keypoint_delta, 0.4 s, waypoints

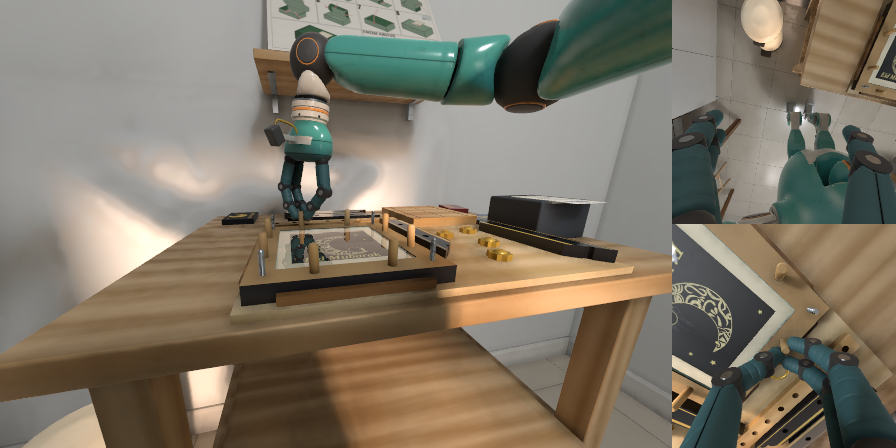R -56 67 398, -9 100 1, -83 -8 55, 0, tips 0 -8 145, 12 12 147, -12 4 145. L -278 -144 85, 0 100 0, 93 0 37, 126, tips 0 75 145, 12 -74 147, -12 -74 147. Base. Camera 926, 0 22 97, 100 0 0

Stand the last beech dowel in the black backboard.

R500490499507500498494499506t500495500i500505500m500505500 L500500500
